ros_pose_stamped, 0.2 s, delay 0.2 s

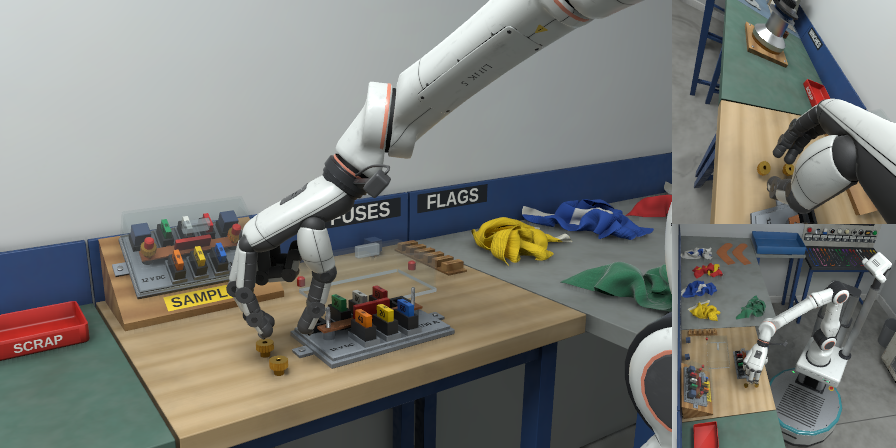R 483 -253 72, 1 -1 -100, 100 6 1, 31, tips 22 40 176, 33 91 178, 9 93 177, -14 57 93, -30 56 84. Base. Camera 310 536 415, 12 -96 -26, -99 -12 -2
pose: {position: {x: 0.4827, y: -0.2529, z: 0.0717}, orientation: {x: 0.684, y: 0.729, z: -0.001, w: 0.009}}
gripper: {position: 0.0305}
thumb: {thumb_x: 0.0216, thumb_y: 0.0404, thumb_z: 0.1759}
index: {index_x: 0.0335, index_y: 0.0914, index_z: 0.1778}
middle: {middle_x: 0.0088, middle_y: 0.0929, middle_z: 0.1775}
ring: {ring_x: -0.0142, ring_y: 0.0574, ring_z: 0.0925}
little: {little_x: -0.0303, little_y: 0.0562, little_z: 0.0840}
base: {forward: 0.0000, left: 0.0000, turn_left: 0.000}

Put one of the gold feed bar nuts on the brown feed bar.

pose: {position: {x: 0.4915, y: -0.2439, z: 0.0499}, orientation: {x: 0.700, y: 0.714, z: 0.002, w: 0.001}}
gripper: {position: 0.0333}
thumb: {thumb_x: 0.0213, thumb_y: 0.0389, thumb_z: 0.1763}
index: {index_x: 0.0337, index_y: 0.0938, index_z: 0.1781}
middle: {middle_x: 0.0088, middle_y: 0.0939, middle_z: 0.1775}
ring: {ring_x: -0.0142, ring_y: 0.0574, ring_z: 0.0935}
little: {little_x: -0.0304, little_y: 0.0549, little_z: 0.0847}
